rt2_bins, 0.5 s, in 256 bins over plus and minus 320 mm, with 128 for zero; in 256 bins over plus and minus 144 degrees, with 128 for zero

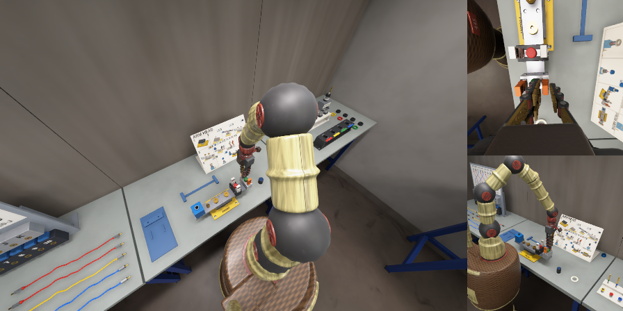R 424 -180 1032, 0 1 -100, 100 0 0, 21. Base. Camera 40 147 1822, 52 -34 -78, -55 -84 0

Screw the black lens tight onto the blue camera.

0 126 122 163 128 128 128 166 128 128 128
